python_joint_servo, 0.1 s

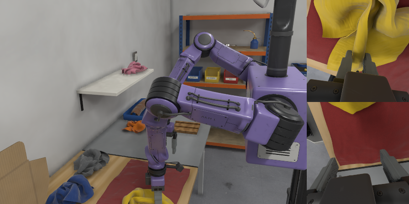R joints 124 13 38 105 -44 -54 -13, 459 -80 162, 0 0 -100, 100 -1 0, 91. L joints 108 9 32 101 -64 -39 101, 433 97 37, 0 0 -100, 30 -95 0, 26. Torso joints 835. Base. Camera 183 918 732, 28 -90 -32, -96 -29 -3
right.servo_j([2.159, 0.230, 0.672, 1.825, -0.770, -0.940, -0.221])
right.gripper.move(0.091)
left.servo_j([1.893, 0.157, 0.552, 1.768, -1.112, -0.689, 1.768])
left.gripper.move(0.026)
torso.move(0.835)
base.move(0.000, 0.000, 0.000)

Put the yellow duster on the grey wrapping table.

left.servo_j([1.895, 0.158, 0.553, 1.767, -1.108, -0.692, 1.766])
left.gripper.move(0.023)
